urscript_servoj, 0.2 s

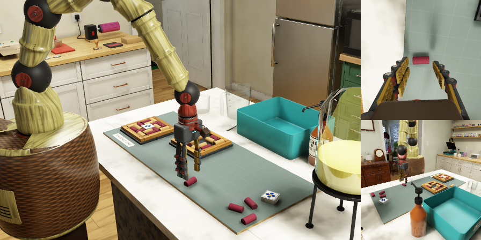R joints 66 20 39 93 0 28 -143, 239 -479 68, 0 0 -100, 97 -23 0, 56. Torso joints 385. Base. Camera -879 -1191 832, 76 51 -40, 54 -84 -5
servoj([1.1599, 0.3512, 0.6839, 1.6235, -0.0028, 0.4831, -2.4984])
rq_move(146)
set_torso([0.385])
set_base([0.000, 0.000, 0.0000])

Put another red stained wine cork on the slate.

servoj([1.1644, 0.3688, 0.6940, 1.6161, 0.0118, 0.4596, -2.5247])
